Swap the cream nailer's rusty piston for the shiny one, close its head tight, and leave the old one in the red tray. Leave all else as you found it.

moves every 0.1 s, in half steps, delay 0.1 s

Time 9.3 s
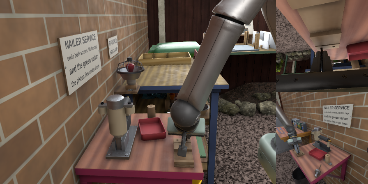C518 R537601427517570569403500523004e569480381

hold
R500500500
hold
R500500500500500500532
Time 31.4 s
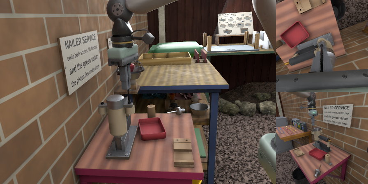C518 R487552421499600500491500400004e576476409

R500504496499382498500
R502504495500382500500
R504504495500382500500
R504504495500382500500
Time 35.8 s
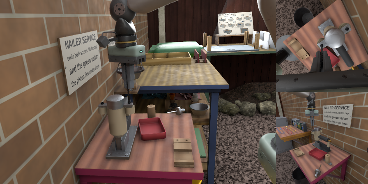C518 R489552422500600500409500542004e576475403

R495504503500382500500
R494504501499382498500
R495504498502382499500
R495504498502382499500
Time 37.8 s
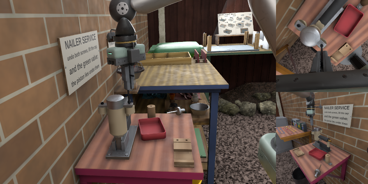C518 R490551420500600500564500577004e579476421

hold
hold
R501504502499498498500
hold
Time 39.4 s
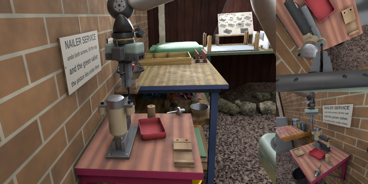C518 R488549420499600500575500434004e577476413

R496500505500616500500
R498500505500616500500
R499500507500616500500
R501500506500616500500
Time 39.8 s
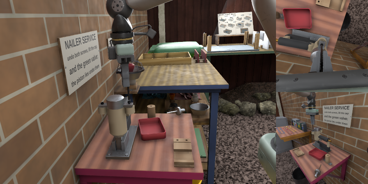C518 R487549421499600500495500400004e576475410

R503500505500616500500
R503500505500618500500
R503500505500616500500
R506500503500616500500
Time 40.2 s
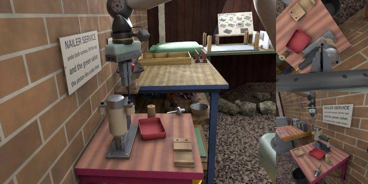C518 R488549422500600501419500441004e576475406

R508500502500616500500
R505500502498616501500
R504500500500618500500
R505500497500618500500e502500492
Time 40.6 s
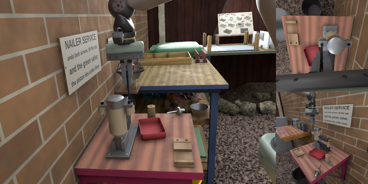C518 R489549423500600500404500527004e576475403

R504500495500616500500
R505500497500616500500
R503502494500608500500
R503510496500566500500
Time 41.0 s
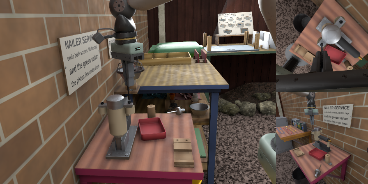C518 R490550422500600500459500591004e577475401

R500518500500514500500
R499514503500454500500
R498506505500406500500
R496504505502386499500
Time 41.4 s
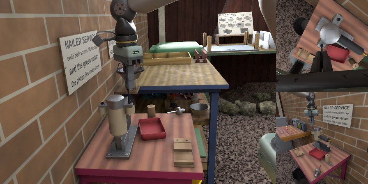C518 R490551422500600500436500577004e576475402

R496504505502382499500
R495504503500382500500
R495504503499382498500
R494504501502380499500
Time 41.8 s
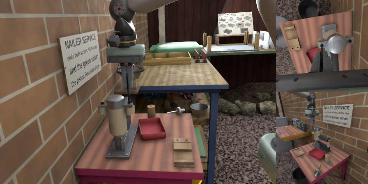C518 R489551422500600500400500499004e576475405

R495504498502380499500
R495504498500382500500
R496504497499382498500
R497504495502382499500
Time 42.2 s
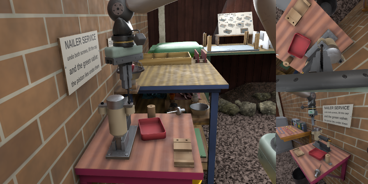C518 R488551422499600500439500421004e576476408

R497504495502380499500
R500504496500380500500
R500506496499382498500
R502506495502382499500
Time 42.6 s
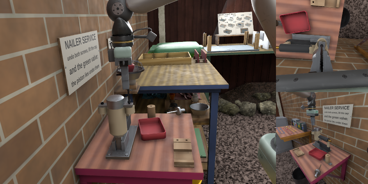C518 R487551420499600500523500403004e576476411

R504506495502382499500e505502522
R505504497500382500500
R505504497499382498500
R506506499499380498500
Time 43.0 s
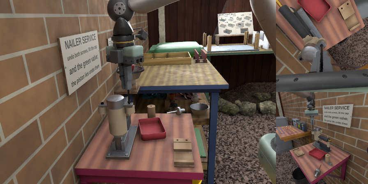C518 R488551419499600500590500457004e577476415

R506506499500380500500
R507504501500382500500
R505504502500382500500
R505504504500382500500
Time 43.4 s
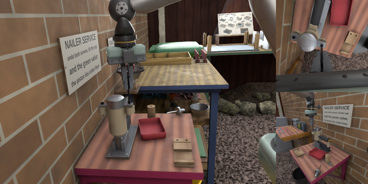C518 R489551419500600500590500544004e578476419

R506502506500390500500
R505494504500430500500
R501484502500482500500
R497484499502544499500
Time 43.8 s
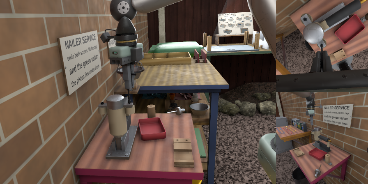C518 R490550420500600499557501582004e580477421

R495494496500594500500
R495500496500614500500
R495500498500616500500
R493502499500616500500
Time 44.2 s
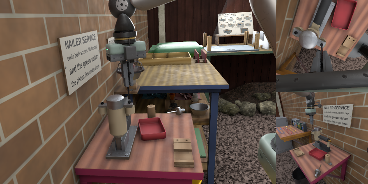C518 R489549419500600500599500517004e578476417

R494500501500616500500
R495500503500616500500
R495500503500616500500
R495500503500616500500
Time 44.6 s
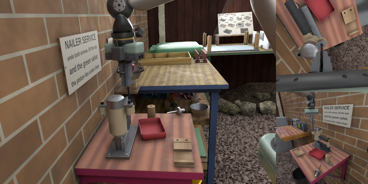C518 R488549420500600500575500434004e577476413

R496502505500608500500
R499510503500566500500
R501518502500514500500
R502514499500454500500
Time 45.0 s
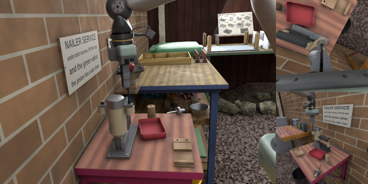C518 R487551420499600500534500406004e576476411

R503506496500406500500
R504504495500386500500
R505506497500382500500e506502524
R506506499500382500500
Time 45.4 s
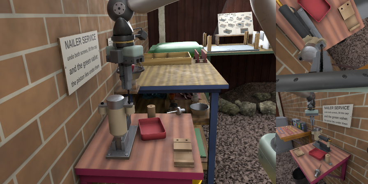C518 R488551419499600500591500458004e577476415

R507506501500382500500
R507506501502382499500
R505506502502382499500
R505506504499382498500
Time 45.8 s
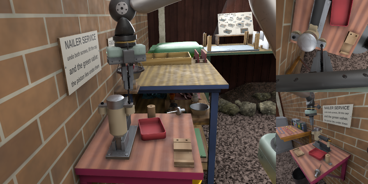C518 R490551419500600500584500554004e579476419

R505504504499390498500
R505504504500432500500
R503504501500476500500
hold
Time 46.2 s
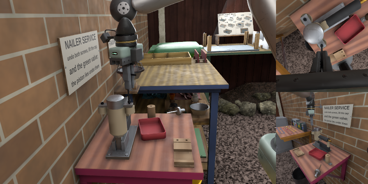C518 R490551420500600500555500583004e579477422

R500504500
R500502500
R500490500
R498478501500504500500
R494474501500524500500
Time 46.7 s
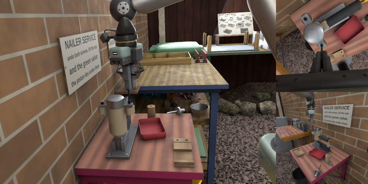C518 R490550420500600500555500583004e579477421

R489480501500546500500
R486484503500572500500
R486488503500590500500
R484492504501596502500
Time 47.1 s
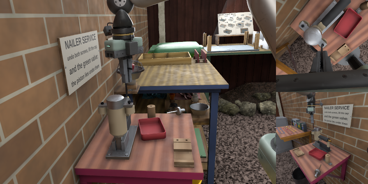C518 R487545421500600500590500544004e577477419

R484492504501598502500
R484492504498600501500
R484492504498600501500
R484494504500600500500
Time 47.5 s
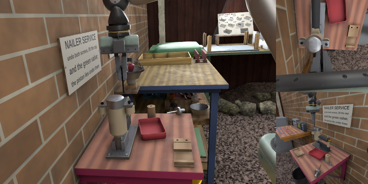C518 R484544421499600500598501479004e574478416

R484494504500600500500
R484496504498600501500
R484494504499602503500
R484494504498600501500
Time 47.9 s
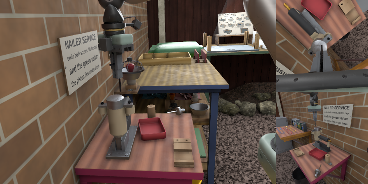C518 R481542422498600500555501417004e571479413

R484494504498600501500
R482496505498600501500
R483498502497600499500
R484498504497602499500
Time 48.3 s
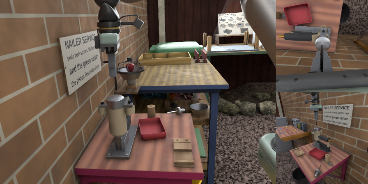C518 R477541423498600500482500402004e567481411

R484496504497600499500
R484496504499600498500
R484498504500600500500e481512494
R484500504500600500500e482512496
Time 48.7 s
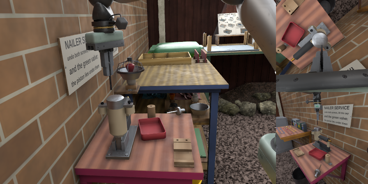C518 R473541424499600500418499443004e562484408

R485500506500600500500
R483502502499600498500
R484504504500598500500
R486508503500588500500
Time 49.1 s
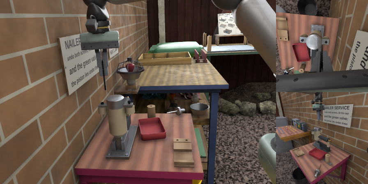C518 R470541425500600500401500516004e558487406

R489510501500574500500
R494512501500550500500
R498512501500526500500
R498508501500512500500
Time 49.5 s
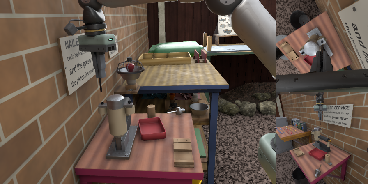C518 R468543425500600500420500559004e555489405

hold
hold
hold
R502512499
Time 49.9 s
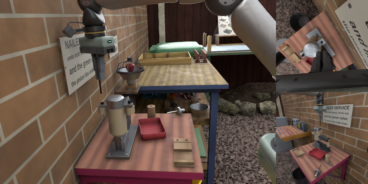C518 R467544425500600500422500562004e555489405

R502526499
R500532500
R500532500
R500528500
